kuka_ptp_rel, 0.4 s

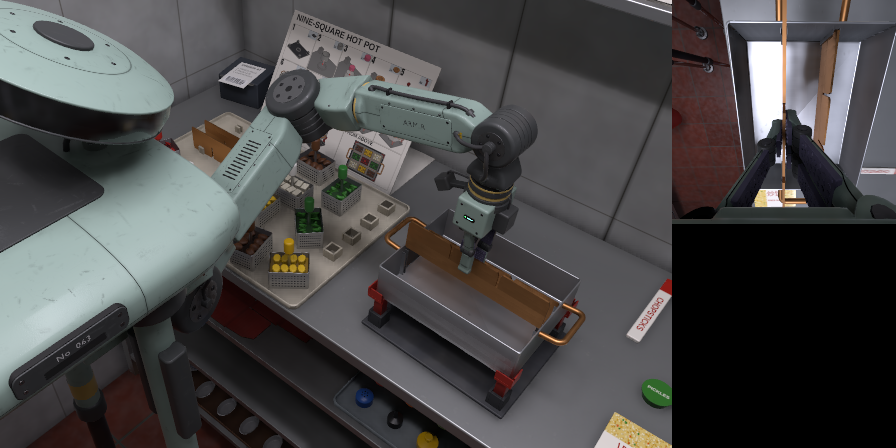R joints -12 115 73 96 -117 -104 0, 571 -311 203, 0 3 -100, 100 -3 0, 3. Torso joints 618. Base. Camera -165 -603 945, 59 45 -66, 64 -77 4

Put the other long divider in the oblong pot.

PTP_REL {A1 -1.12, A2 -1.34, A3 0.20, A4 2.16, A5 0.99, A6 1.82, A7 -0.51}
GRIP(0.0)
